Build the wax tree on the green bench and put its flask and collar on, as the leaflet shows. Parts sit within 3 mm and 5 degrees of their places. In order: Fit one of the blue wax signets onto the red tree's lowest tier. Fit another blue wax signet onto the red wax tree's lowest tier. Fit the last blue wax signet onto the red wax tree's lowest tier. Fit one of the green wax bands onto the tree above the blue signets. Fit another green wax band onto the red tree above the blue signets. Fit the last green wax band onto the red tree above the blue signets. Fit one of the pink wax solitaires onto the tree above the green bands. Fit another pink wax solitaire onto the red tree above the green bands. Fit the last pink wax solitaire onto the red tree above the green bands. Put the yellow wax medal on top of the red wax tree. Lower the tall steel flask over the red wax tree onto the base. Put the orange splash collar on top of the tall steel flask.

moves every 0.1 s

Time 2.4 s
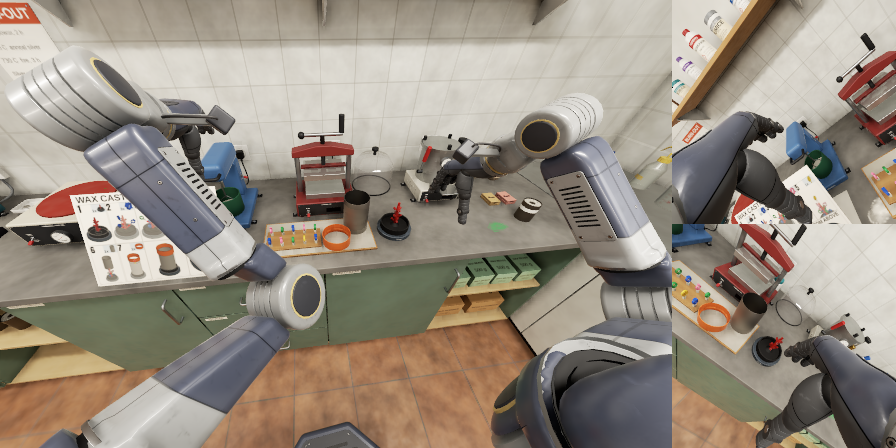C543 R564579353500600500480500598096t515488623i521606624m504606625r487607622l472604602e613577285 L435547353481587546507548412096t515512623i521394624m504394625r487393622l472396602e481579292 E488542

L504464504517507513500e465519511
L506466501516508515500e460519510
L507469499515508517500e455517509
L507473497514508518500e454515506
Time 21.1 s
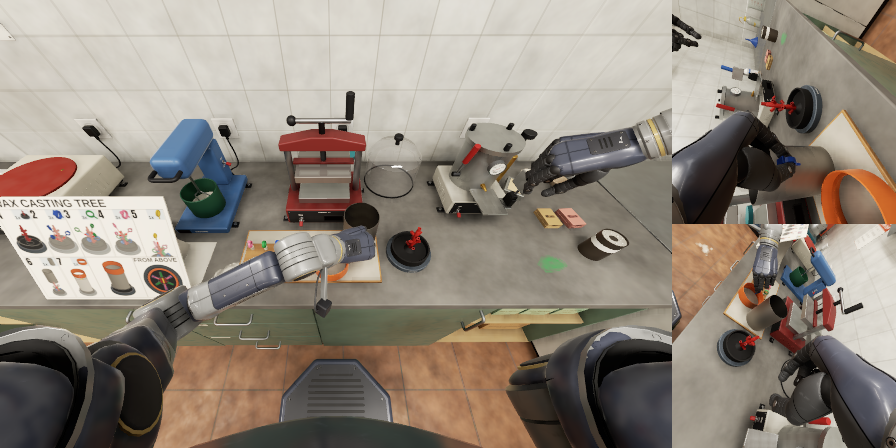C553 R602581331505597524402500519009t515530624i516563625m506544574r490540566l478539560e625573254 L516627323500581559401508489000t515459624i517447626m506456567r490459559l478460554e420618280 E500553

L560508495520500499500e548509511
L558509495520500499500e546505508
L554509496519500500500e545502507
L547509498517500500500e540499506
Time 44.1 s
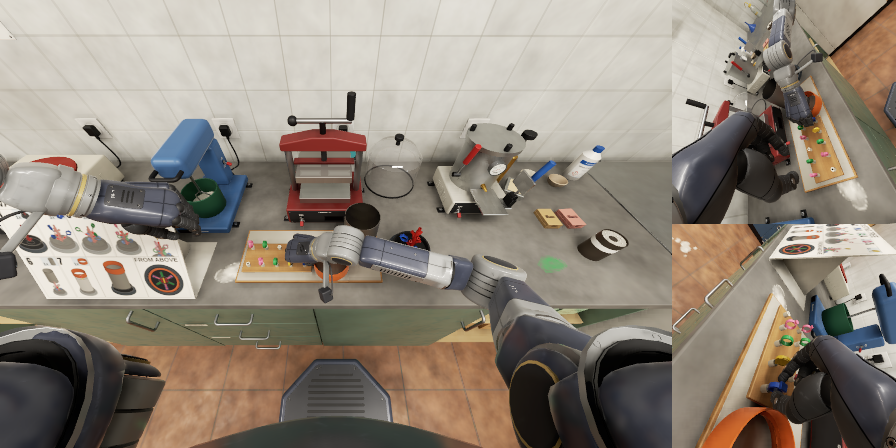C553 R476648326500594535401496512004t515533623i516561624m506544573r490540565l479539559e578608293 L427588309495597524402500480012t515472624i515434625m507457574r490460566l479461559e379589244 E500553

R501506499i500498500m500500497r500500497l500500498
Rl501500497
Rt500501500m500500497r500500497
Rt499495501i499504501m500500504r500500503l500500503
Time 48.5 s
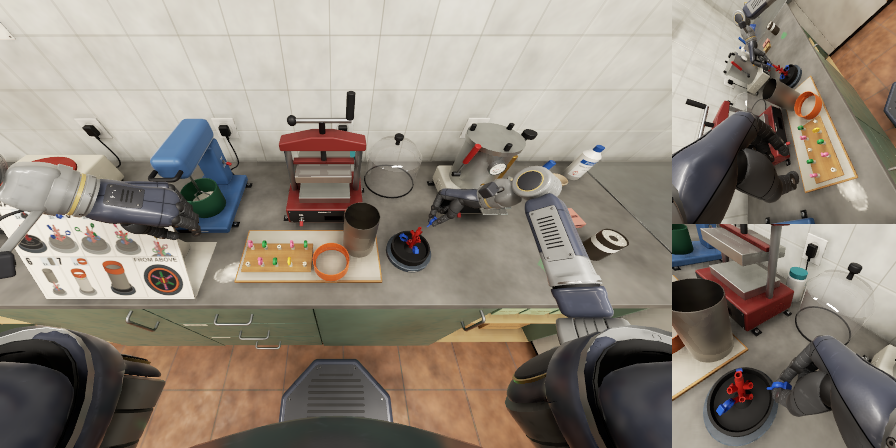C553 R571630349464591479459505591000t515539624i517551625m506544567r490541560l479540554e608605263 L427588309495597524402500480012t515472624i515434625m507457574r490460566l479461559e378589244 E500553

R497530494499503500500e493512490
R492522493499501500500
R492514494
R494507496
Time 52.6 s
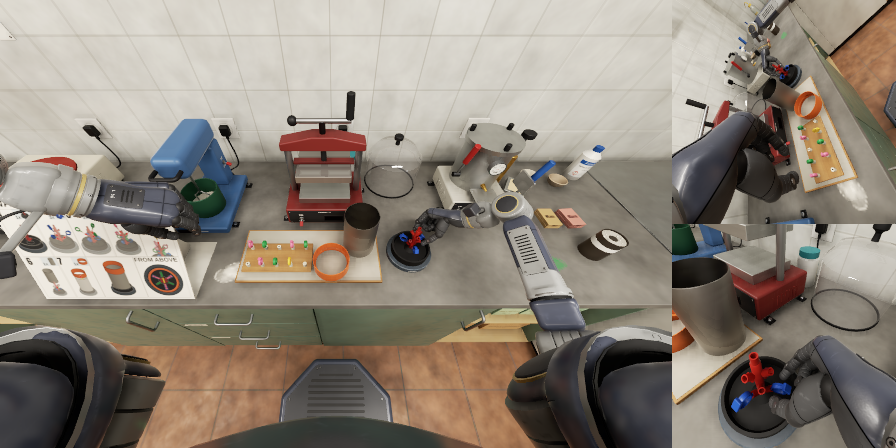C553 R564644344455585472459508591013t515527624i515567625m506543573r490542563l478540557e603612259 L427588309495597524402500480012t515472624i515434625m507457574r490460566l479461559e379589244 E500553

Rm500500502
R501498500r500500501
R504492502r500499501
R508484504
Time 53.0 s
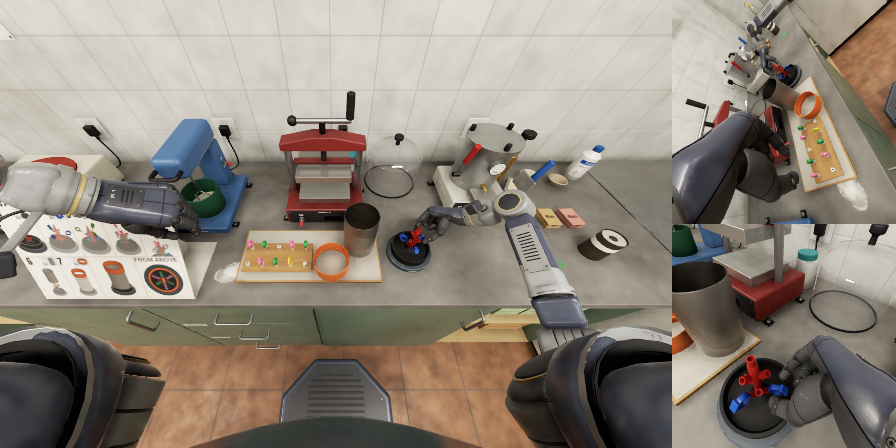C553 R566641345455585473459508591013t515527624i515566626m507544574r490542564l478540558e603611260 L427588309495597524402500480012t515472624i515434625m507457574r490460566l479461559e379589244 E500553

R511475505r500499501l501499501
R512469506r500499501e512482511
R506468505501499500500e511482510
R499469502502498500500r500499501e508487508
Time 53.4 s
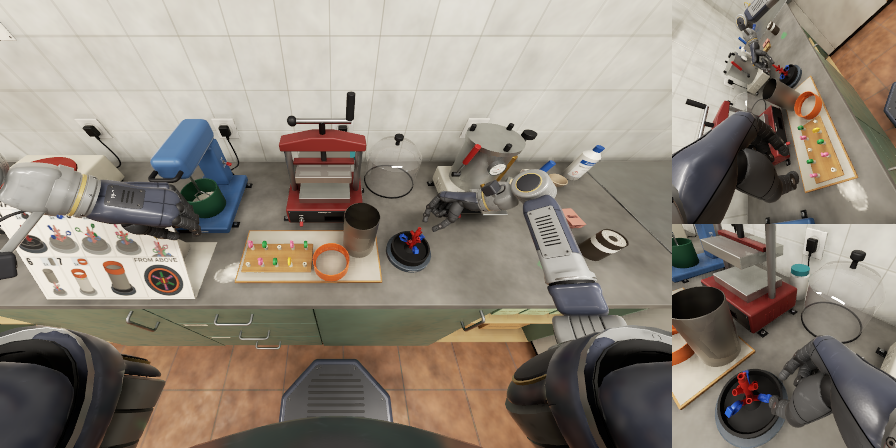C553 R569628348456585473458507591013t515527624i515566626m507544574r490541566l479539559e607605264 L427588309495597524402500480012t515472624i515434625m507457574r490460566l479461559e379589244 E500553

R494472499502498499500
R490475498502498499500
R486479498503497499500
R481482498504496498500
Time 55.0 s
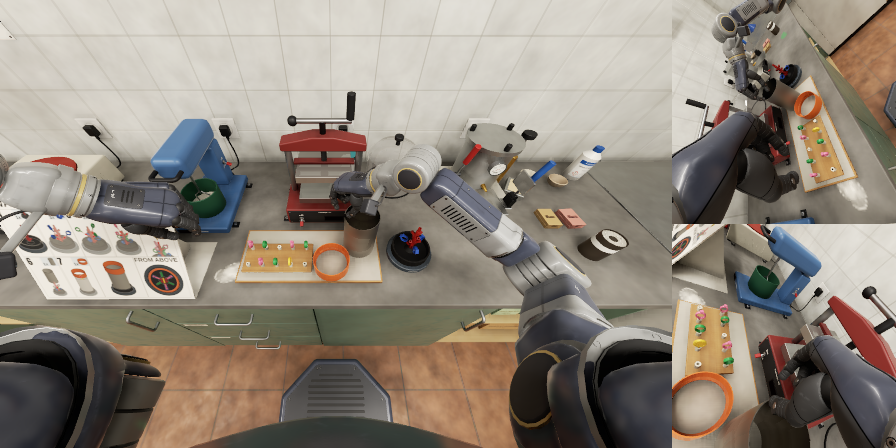C553 R501613344489599509418486556013t515527624i515566626m507544574r490540566l479539559e595596292 L427588309495597524402500480012t515472624i515434625m507457574r490460566l479461559e379589244 E500553

R439514494514488493500e464496528
R440517494514488493500e461497525
R441520494514487493500e458497522
R442521494513488493500e455497519
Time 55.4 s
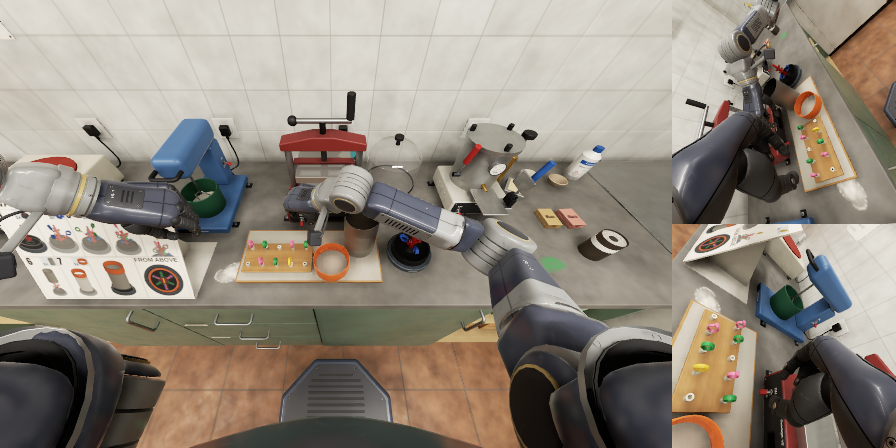C553 R474621343497596528407487535013t515527624i515566626m507544574r490540566l479539559e577593304 L427588308495597524402500480012t515472624i515434625m507457574r490460566l479461559e379589244 E500553

R445521495513488493500e454497515
R448520495513489494500e455496511
R455518496511491495500
R464518497509492496500
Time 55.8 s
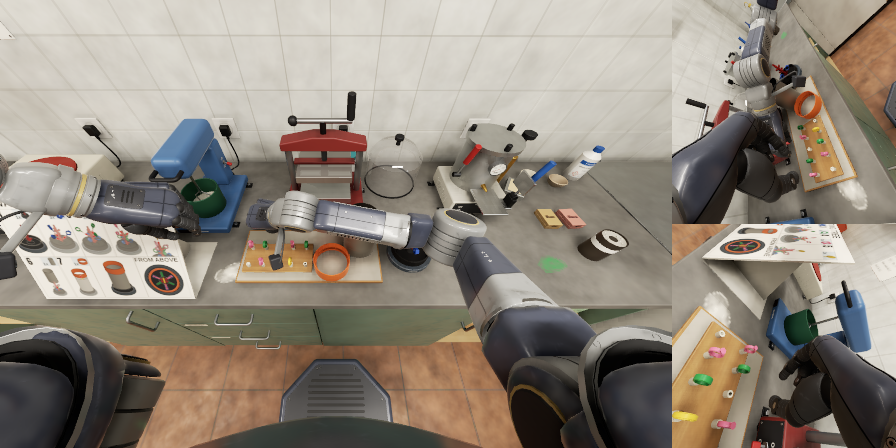C553 R452629341500590544402491518013t515527624i515566626m507544574r490540566l479539559e557592309 L427588308495597524402500480012t515472624i515434625m507457574r490460566l479461559e379589244 E500553

R473521498507494497500
R482525498505496497500
R491523499
R497518500501499500500
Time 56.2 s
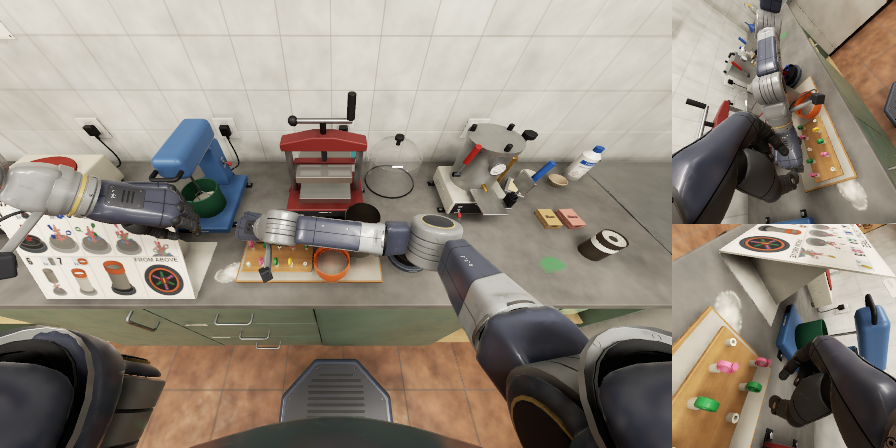C553 R444638341500587550401494512013t515527624i515566626m507544574r490540566l479539559e548594308 L428588309495597524402500480012t515472624i515434625m507457574r490460566l479461559e379589244 E500553

R500510499
hold
R502500499
hold
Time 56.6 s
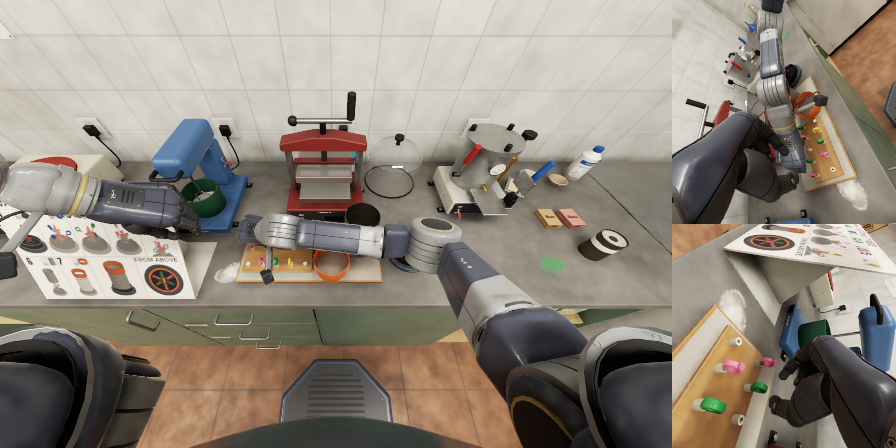C553 R444640341500587550401493511013t515527624i515566626m507544574r490540566l479539559e548595307 L428588308495597524402500480012t515472624i515434625m507457574r490460566l479461559e379589244 E500553

hold
R501499499
hold
R502499499
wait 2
R501499499
hold
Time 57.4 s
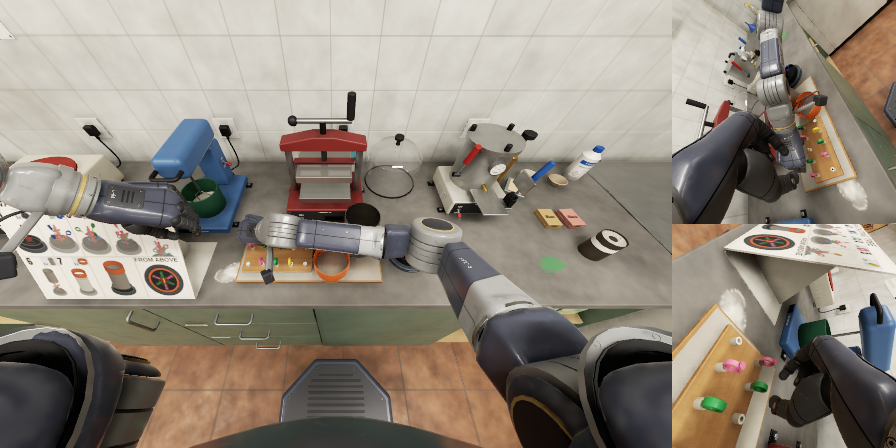C553 R444640341500587550401493511013t515527624i515566626m507544574r490540566l479539559e548595307 L427588309495597524402500480012t515472624i515434625m507457574r490460566l479461559e379589244 E500553

R501502499t500501500i500497499
R501507499t500505499i500494498m500500498r500501498l500500499
R500511499t500501500i500498500m499500500r500501500l501500500
R500513499t500504499i500496499m500500499r500500498l500500499
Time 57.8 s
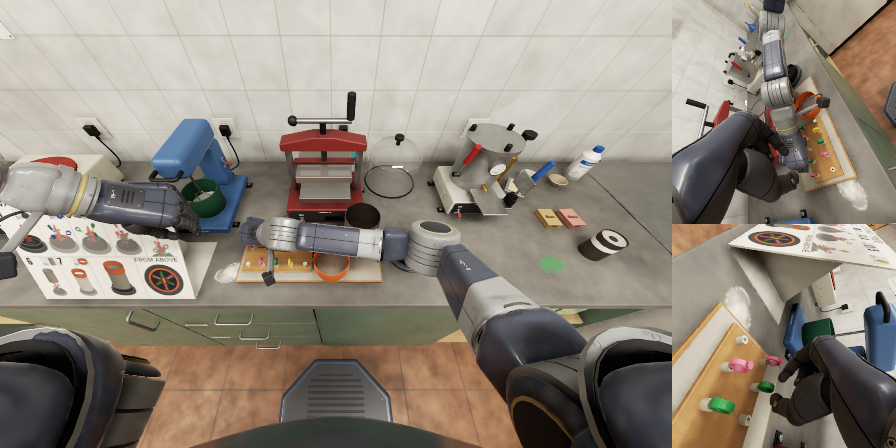C553 R444644341500587550401493512008t515530624i515563625m506543573r490541565l479539559e548597306 L427588309495597524402500480012t515472624i515434625m507457574r490460566l479461559e379589244 E500553

R501513499m500500497r500500497l500500498e499503498
R502513499t500500501i500501501m500500501r500500501l500500501e500502499
R501509499t500500501i500500501m500500501r500500501l501500501
Rt500502500i500498500m500500499r500500499l501500499
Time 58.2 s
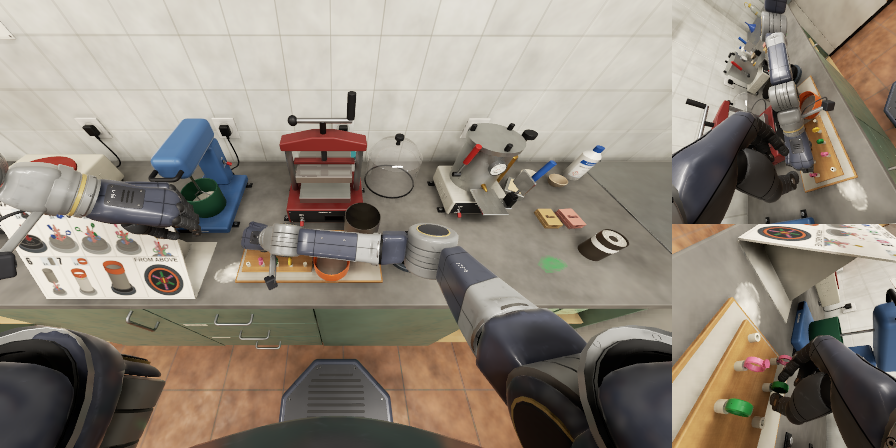C553 R444649341500587550401493511007t515531624i516562625m506543573r490540565l479539559e547598305 L427588308495597524402500480012t515472624i515434625m507457574r490460566l479461559e379589244 E500553

Rt500499500i500501500m500500501r500500501l500500501
hold
hold
Rt500504500i500496500
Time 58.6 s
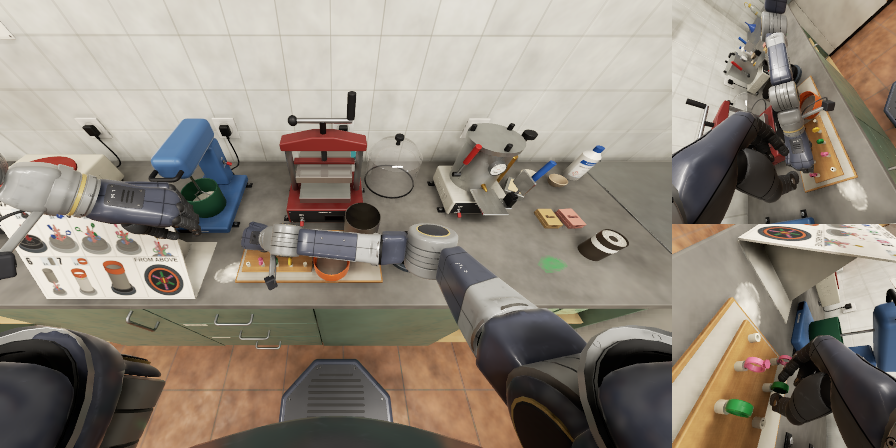C553 R444649341500587550401493511008t515530624i516563625m506543574r490540566l478539560e547598305 L427588309495597524402500480012t515472624i515434625m507457574r490460566l479461559e379589244 E500553

Ri500496500
Ri500495500
Rt500504500i501496500
Ri501496500
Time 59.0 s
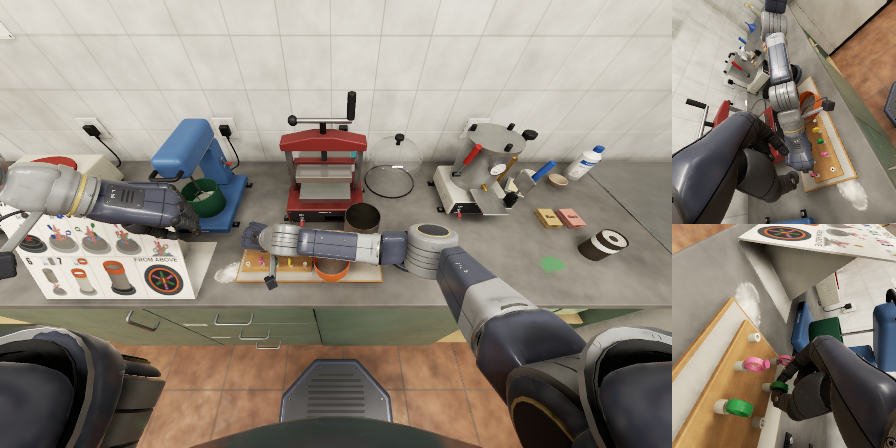C553 R444649341500587550401493511000t515536624i516557625m506543574r490540566l478539560e547598305 L427588309495597524402500480012t515472624i515434625m507457574r490460566l479461559e379589244 E500553

Rt500503500i501495500
Rt500504500i500495500
Ri500495500
Rt500504500i500498500
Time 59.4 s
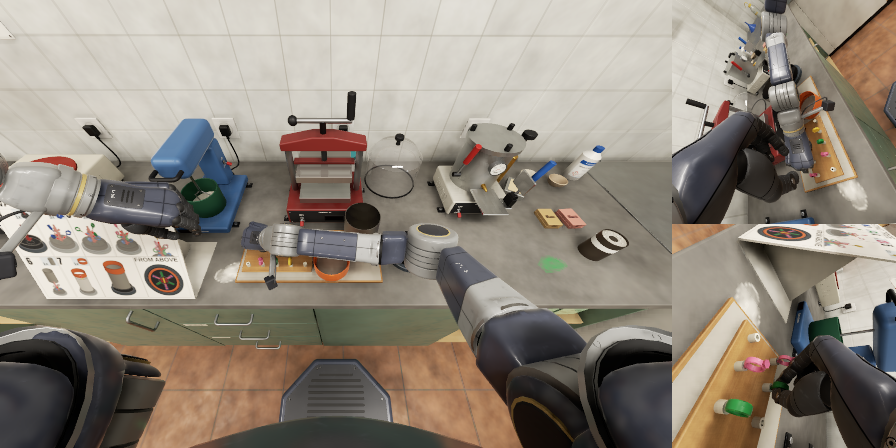C553 R444649341500587550401493511000t515538625i516553626m506543574r490540566l478539560e547598305 L427588309495597524402500480012t515472624i515434625m507457574r490460566l479461559e379589244 E500553

Rt500502500
Rt501505498i501494498m500500499r500500499l501500499
Rt501506498i501493498m500500497r500500497l501500497
R501498499t500507498i501492498
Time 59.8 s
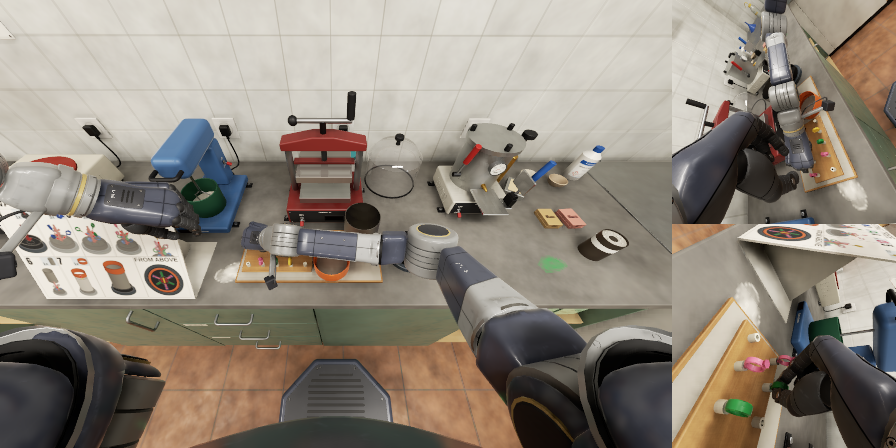C553 R444649341500587550401493512000t515539624i516552626m506543572r490540564l479539558e547598305 L427588309495597524402500480012t515472624i515434625m507457574r490460566l479461559e379589244 E500553

R501495499m500500497r500500497l500500497
R501490500t501507498m500500497r500500497l500500498
R501486499
R502482499m500500497r500501498l500501498
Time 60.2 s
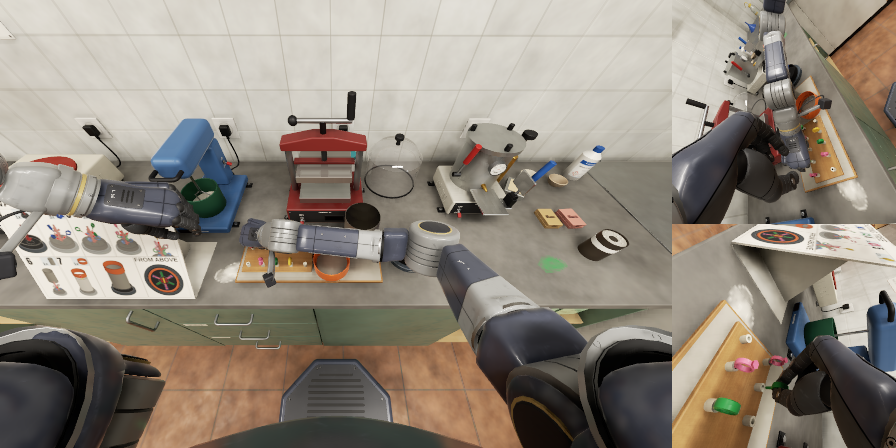C553 R444644341500587550401493511000t515539624i517552626m506543569r490540561l479539555e548597306 L427588309495597524402500480012t515472624i515434625m507457574r490460566l479461559e379589244 E500553

R503476499
R508471500499500500500
R516470501497500500500
R525473503495500500500e522485507
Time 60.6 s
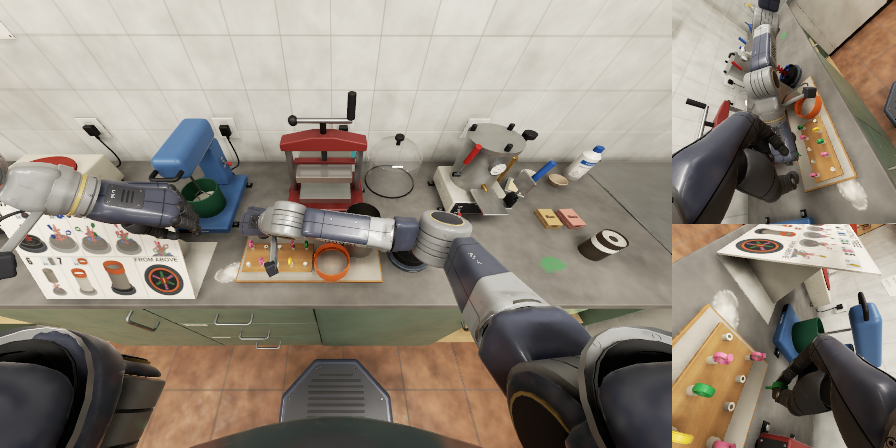C553 R449632342500588547401494512000t515539624i517552626m506543567r490541560l478540554e552592309 L428588309495597524402500480012t515472624i515434625m507457574r490460566l479461559e379589244 E500553

R532477505494500500500
R540480506492500500500
R548480507490500500500
R553479508489500500500e542490496
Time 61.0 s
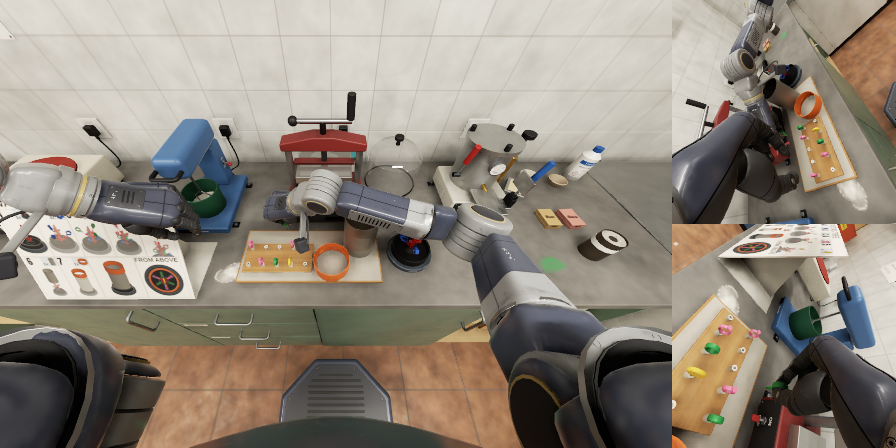C553 R467624345500593536401495512000t515539624i517552626m506543567r490541560l478540554e566588309 L427589308495597524402500480012t515472624i515434625m507457574r490460566l479461559e379589244 E500553

R556478508489500500500e541489493
R557478508489500500500e538491490
R556477509489500500500e533492489
R557480509488500500500e529492489
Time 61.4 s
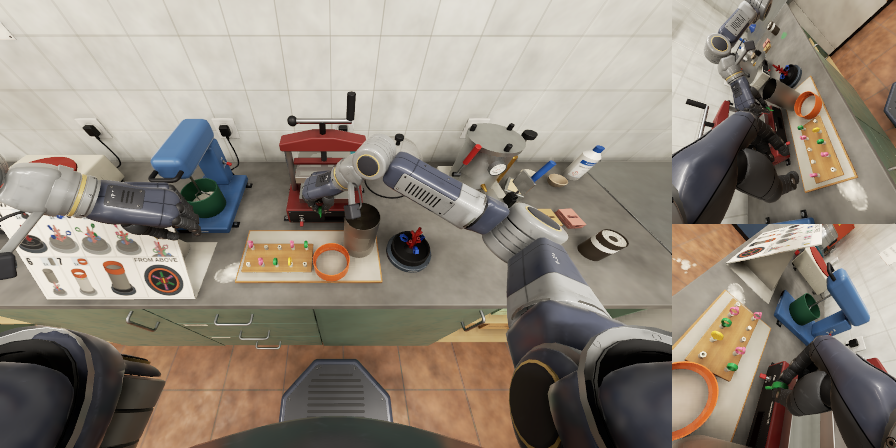C553 R492614348499598520401497513000t515539624i517552626m506543567r490541560l478540554e584584305 L427588308495597524402500480012t515472624i515434625m507457574r490460566l479461559e379589244 E500553

R558483509488500499500
R559488509488500499500
R560493510488500500500
R558497510488500500500e516496490
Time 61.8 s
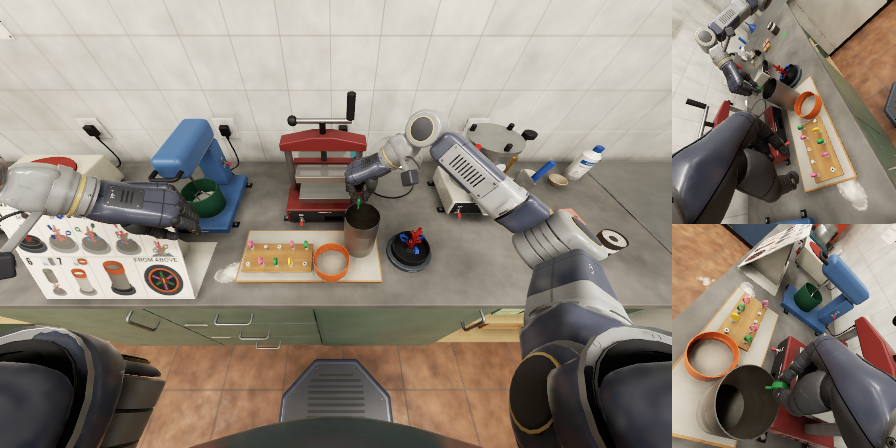C553 R518610352499600502401499513000t515539624i517552626m506543567r490541560l478540554e594583299 L427588308495597524402500480012t515472624i515434625m507457574r490460566l479461559e379589244 E500553

R554501508489500500500e513494493
R548506507491500500500e509497494
R543513506492500499500e505500496
R539518506492500499500e502501498
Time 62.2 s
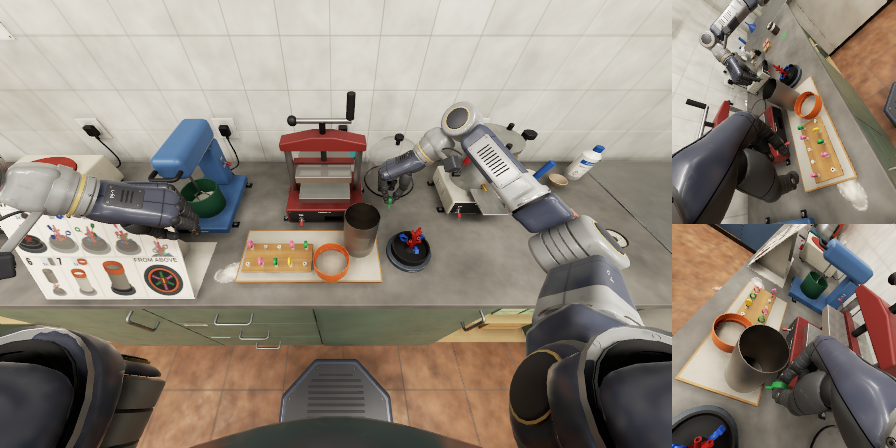C553 R538613355500599488401501513000t515539624i517552626m506543567r490541560l478540554e599582296 L427588308495597524402500480012t515472624i515434625m507457574r490460566l479461559e379589244 E500553

R538521505492500500500e500501500
R536522504493500499500e499501500
R532522502494500499500e498501501
R526522498495500500500
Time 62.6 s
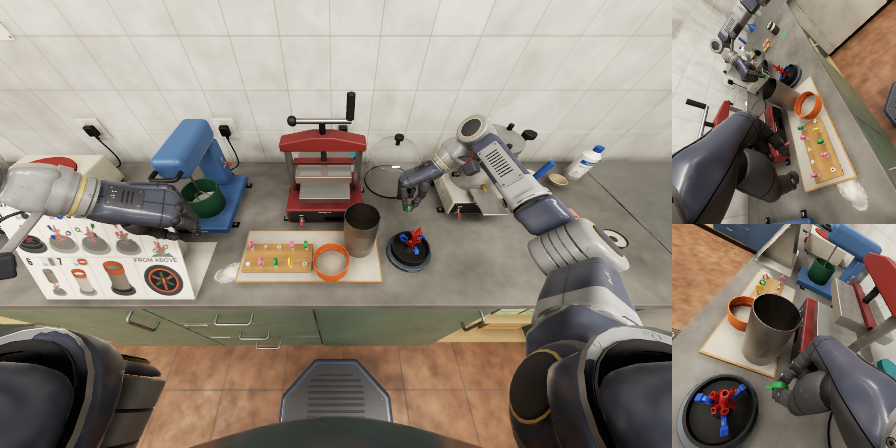C553 R553624356500597477401503513000t515539624i517552626m506543567r490541560l478540554e599583295 L427589308495597524402500480012t515472624i515434625m507457574r490460566l479461559e379589243 E500553

R520523492496500500500
R513521487
R506516486
R502509489
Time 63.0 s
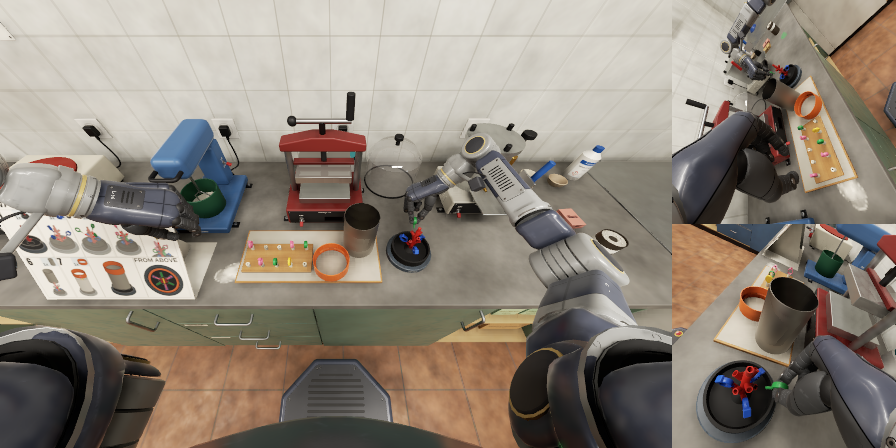C553 R558632352500597475401503513000t515539624i517552626m506543567r490541560l478540554e601588291 L427589308495597524402500480012t515472624i515434625m507457574r490460566l479461559e379589244 E500553

R500503495
hold
hold
hold
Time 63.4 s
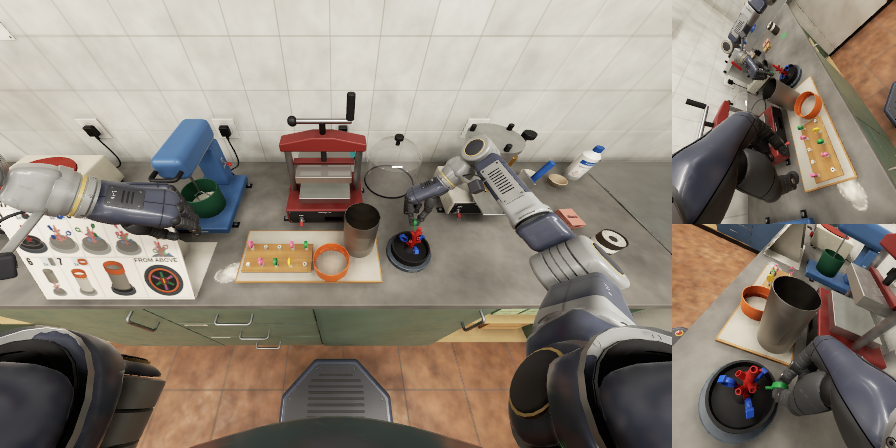C553 R558633351500597475401503513000t515539624i517552626m506543567r490541560l478540554e602588290 L427589308495597524402500480012t515472624i515434625m507457574r490460566l479461559e379589244 E500553

hold
R499501496502499499500
R499503493503498499500
R499504493
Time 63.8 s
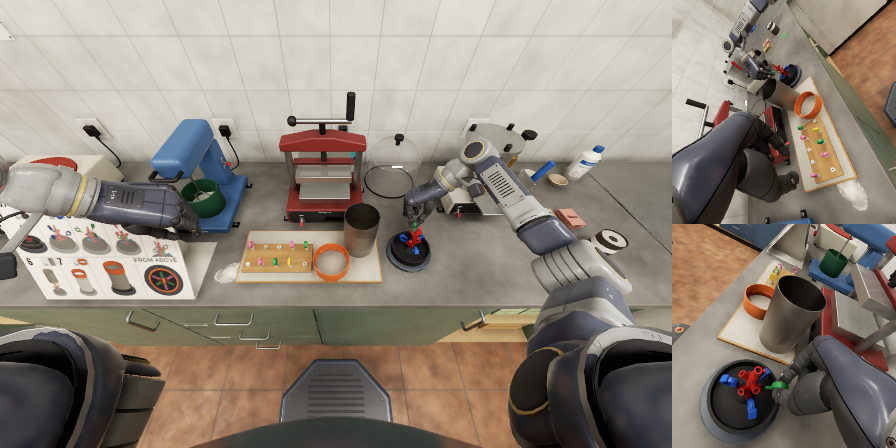C553 R558634350501597477401504511000t515539624i517552626m506543567r490541560l478540554e602589289 L427589308495597524402500480012t515472624i515434625m507457574r490460566l479461559e379589244 E500553

R500504495
R500504496
R500504495499500500500
R500503495498500500500
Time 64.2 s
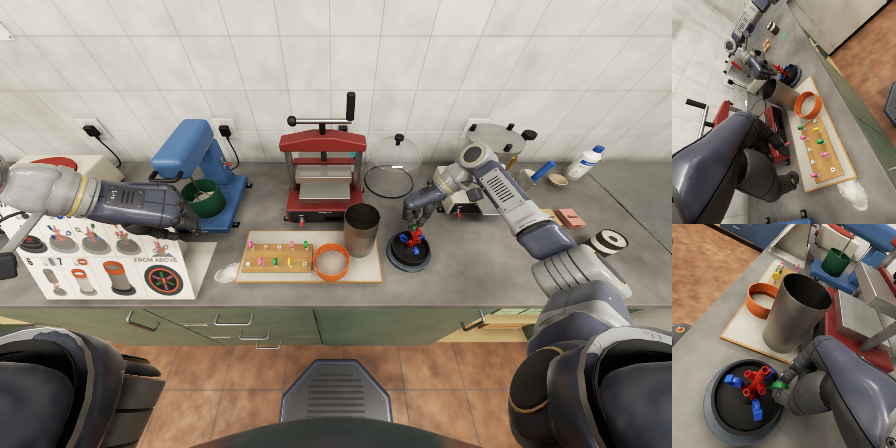C553 R558636348501597476401504511000t515539624i517552626m506543567r490541560l478540554e603591287 L427589308495597524402500480012t515472624i515434625m507457574r490460566l479461559e379589244 E500553

R500503496498500500500
R500503496498500500500t502507498i501495498r500501499
R500503497497500500500
R500502499495500500500
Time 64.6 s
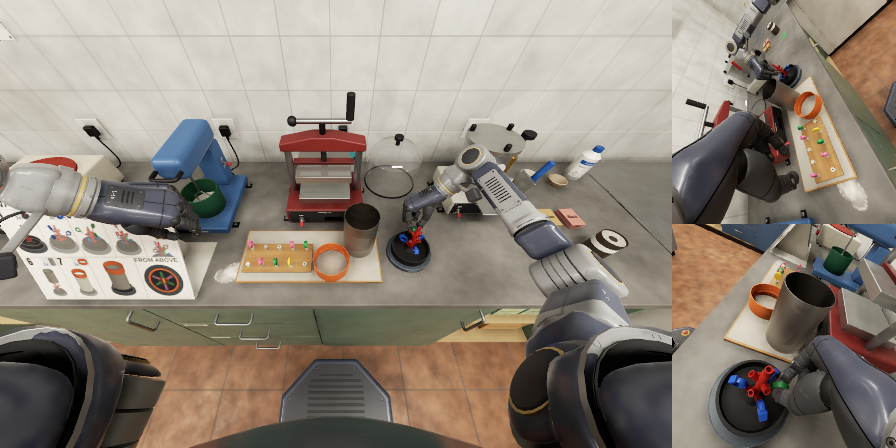C553 R558637347501596472401504511000t515540624i517552625m506543567r490542559l478540554e602591288 L427589308495597524402500480012t515472624i515434625m507457574r490460566l479461559e379589244 E500553

R500502500493500500500e494492512
R500502500493500500500
R500501500496500500500
Ri501493498
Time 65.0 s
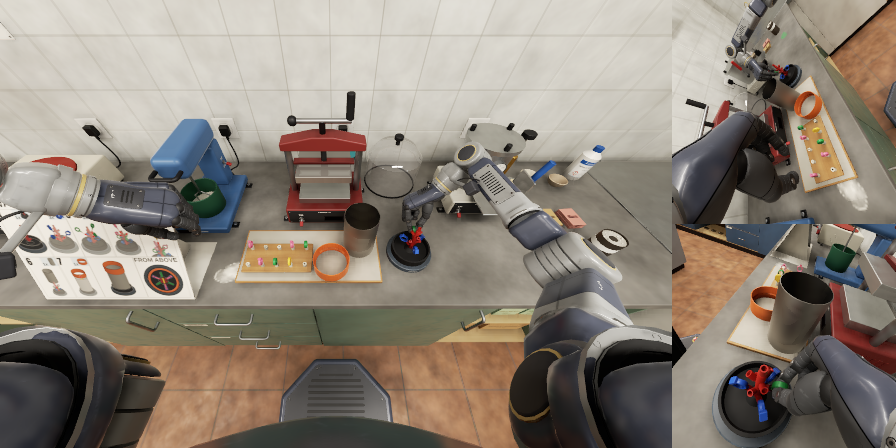C553 R558637348501594465401505511000t515540624i517552625m506543567r490542559l478540554e600589292 L427588308495597524402500480012t515472624i515434625m507457574r490460566l479461559e379589244 E500553

hold
hold
hold
Rt501505498i501495498
Rt500502500i500498500
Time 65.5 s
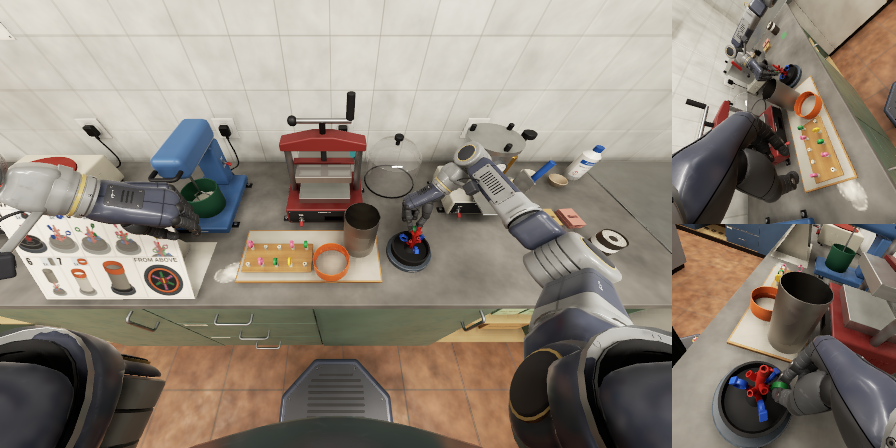C553 R558637348501594465401505511000t515539624i517551626m506543567r490542559l478540554e600589292 L427588308495597524402500480012t515472624i515434625m507457574r490460566l479461559e379589244 E500553

Rt500499500i500501500
Rt500498500i500503500
Rt500497500i499504500
Rt500495500i499505500
